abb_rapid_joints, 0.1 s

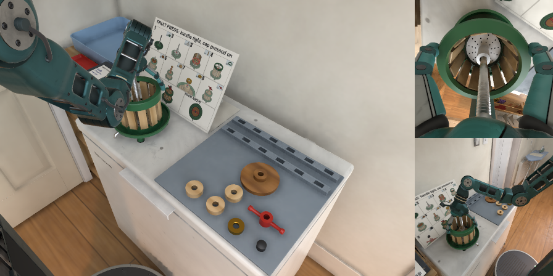R joints -43 28 81 32 -83 129, 402 375 157, 0 0 -100, 11 -99 0, 148, tips 0 -88 149, 77 44 149, -76 44 150. Torso joints 839. Base. Camera 88 -459 789, 42 57 -71, 81 -59 1
MoveAbsJ [-42.7,27.6,81.0,31.5,-83.2,129.5], vmax, fine, tool0;
g_MoveTo 147.8;
Set_thumb [0.0,-88.4,149.2];
Set_index [77.0,44.5,149.1];
Set_middle [-76.1,43.9,149.8];
Set_torso [839.0];
Set_base [0.0,0.0,0.0];

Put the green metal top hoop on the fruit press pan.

MoveAbsJ [-42.6,27.7,80.5,31.8,-83.1,129.3], vmax, fine, tool0;
g_MoveTo 145.5;
Set_thumb [0.0,-61.6,155.2];
Set_index [38.5,22.3,156.7];
Set_middle [-39.0,23.9,156.9];
